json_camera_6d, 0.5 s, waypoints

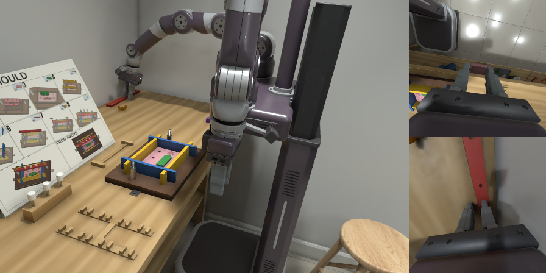R -367 -194 1435, -28 84 47, -91 -39 14, 20. L 33 102 663, -9 90 42, -32 38 -87, 38. Base. Camera 494, 9 -90 -43
{"right": {"position": [-0.367, -0.194, 1.435], "rotation": [-0.303, 0.391, -0.869, -0.911, -0.386, 0.144], "gripper": 0.020}, "left": {"position": [0.033, 0.102, 0.663], "rotation": [0.942, 0.218, -0.254, -0.321, 0.377, -0.869], "gripper": 0.038}, "base": [0.000, 0.000, 0.000]}

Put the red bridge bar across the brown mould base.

{"right": {"position": [-0.314, -0.191, 1.447], "rotation": [-0.302, 0.393, -0.868, -0.915, -0.375, 0.149], "gripper": 0.020}, "left": {"position": [0.033, 0.102, 0.663], "rotation": [0.942, 0.218, -0.254, -0.321, 0.376, -0.869], "gripper": 0.038}, "base": [0.000, 0.000, 0.000]}
